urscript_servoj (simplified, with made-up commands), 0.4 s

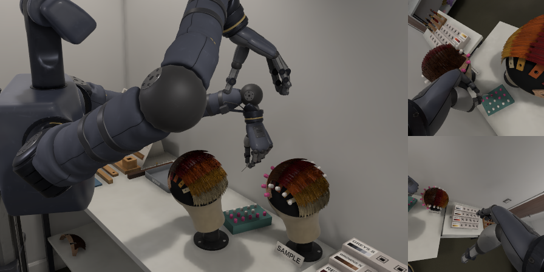R joints 130 40 -84 100 94 -97 61, 487 -148 618, 0 0 -100, 100 0 0, 96, tips 15 -12 123, 21 106 124, 4 106 125, -13 107 122, -28 104 102. L joints 65 29 -46 69 69 -97 -48, 619 223 267, -5 34 -94, -22 91 35, 0, tips 15 -37 124, 16 -58 125, 7 -45 63, -10 -42 56, -22 -42 51. Torso joints 755. Base. Camera 189 -1001 849, 20 91 -36, 98 -21 3
right: servoj([2.2715, 0.6931, -1.4682, 1.7421, 1.6369, -1.7007, 1.0565])
right: rq_move(0)
right: set_thumb([0.015, -0.012, 0.123])
right: set_index([0.021, 0.106, 0.124])
right: set_middle([0.004, 0.106, 0.125])
right: set_ring([-0.013, 0.107, 0.122])
right: set_little([-0.028, 0.104, 0.102])
left: servoj([1.1423, 0.4989, -0.7972, 1.2036, 1.1979, -1.6919, -0.8434])
left: rq_move(255)
left: set_thumb([0.015, -0.037, 0.124])
left: set_index([0.016, -0.058, 0.125])
left: set_middle([0.007, -0.045, 0.063])
left: set_ring([-0.010, -0.042, 0.056])
left: set_little([-0.022, -0.042, 0.051])
set_torso([0.755])
set_base([0.000, 0.000, 0.0000])

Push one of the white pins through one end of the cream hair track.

right: servoj([2.2731, 0.6910, -1.4675, 1.7390, 1.6380, -1.7021, 1.0556])
left: servoj([1.2953, 0.4082, -0.9821, 1.1444, 1.3356, -1.8778, -0.5202])
left: set_thumb([0.017, -0.049, 0.120])
left: set_index([0.018, -0.047, 0.121])
left: set_middle([0.007, -0.044, 0.064])
left: set_ring([-0.011, -0.043, 0.056])
left: set_little([-0.021, -0.041, 0.052])
set_torso([0.754])
